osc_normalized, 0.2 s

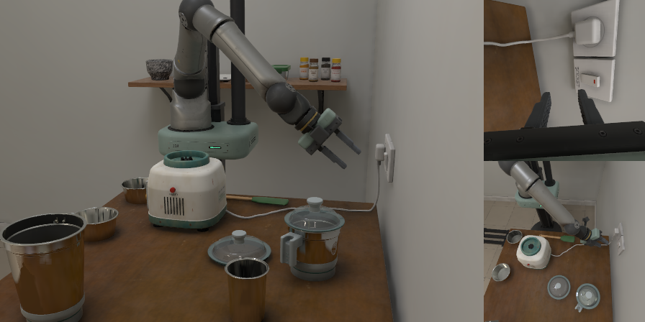R 467 553 177, 0 77 -64, -1 64 77, 40. Camera 1657 545 489, -94 -21 -27, -21 98 -1

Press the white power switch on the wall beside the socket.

[0.000, -0.217, 0.117, 0.002, -0.003, -0.003, -0.45]
